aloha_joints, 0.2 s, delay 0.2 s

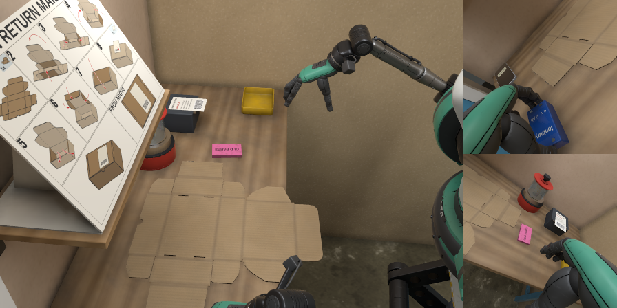R joints -11 65 41 126 69 -84 18, 425 -404 190, 0 0 -100, 100 0 0, 96, tips 15 -12 123, 21 106 124, 4 106 125, -13 107 122, -28 104 102. L joints 55 72 -63 126 41 -61 55, 475 226 35, 1 0 -100, -100 10 -1, 70, tips 15 -6 124, 24 -91 126, 6 -91 125, -10 -40 62, -21 -40 56. Torso joints 219. Base. Camera 357 647 839, 21 -75 -62, -96 -27 0
[0.962, 1.256, -1.097, 2.200, 0.716, -1.063, 0.963, 0.73, 0.015, -0.006, 0.124, 0.024, -0.091, 0.126, 0.006, -0.091, 0.125, -0.010, -0.040, 0.062, -0.021, -0.040, 0.056, -0.184, 1.139, 0.720, 2.199, 1.200, -1.469, 0.317, 1.00, 0.015, -0.012, 0.123, 0.021, 0.106, 0.124, 0.004, 0.106, 0.125, -0.013, 0.107, 0.122, -0.028, 0.104, 0.102, 0.219, 0.000, 0.000, 0.000]

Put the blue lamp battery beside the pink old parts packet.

[0.996, 1.270, -1.065, 2.226, 0.777, -1.105, 0.942, 0.58, 0.016, -0.020, 0.124, 0.023, -0.084, 0.126, 0.006, -0.085, 0.125, -0.010, -0.040, 0.058, -0.021, -0.040, 0.053, -0.184, 1.136, 0.722, 2.200, 1.199, -1.470, 0.316, 1.00, 0.015, -0.012, 0.123, 0.021, 0.106, 0.124, 0.004, 0.106, 0.125, -0.013, 0.107, 0.122, -0.028, 0.104, 0.102, 0.219, 0.000, 0.000, 0.000]
